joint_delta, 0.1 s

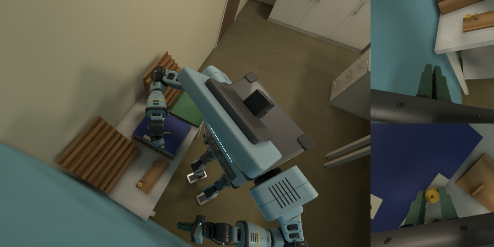R joints 57 62 -74 131 58 -85 -104, 297 -259 84, 0 0 -100, 14 99 0, 23. L joints -9 39 -13 131 30 -31 139, 371 194 119, 75 -51 -43, -66 -48 -57, 4. Torso joints 498. Base. Camera 400 170 1126, -26 -41 -87, -90 44 6

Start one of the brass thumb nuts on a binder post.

R468494536498494486750477 L500500500500500500500503 B500500500
